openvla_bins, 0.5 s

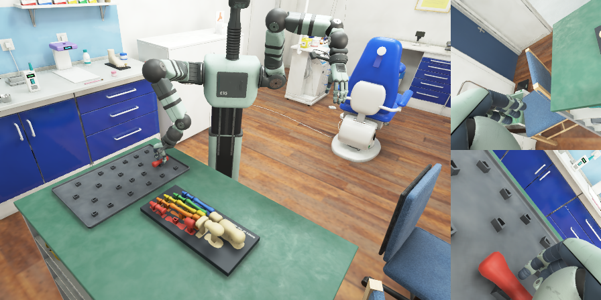R -306 47 1305, -5 85 53, -77 -37 52, 18, tips 12 18 104, 13 60 105, 5 36 62, -8 34 55. L 400 -204 1039, -5 84 54, -4 -54 84, 81, tips 13 10 103, 18 -89 104, 3 -89 105, -11 -90 102. Base. Camera 796, 5 -84 -54

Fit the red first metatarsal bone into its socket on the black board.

128 129 128 128 128 128 33 128 132 128 127 125 128 128 128 128 128 128 128 128 128 128 128 128 128 255 128 128 128 128 128 128 128 128 128 128 128 128 128 128 128
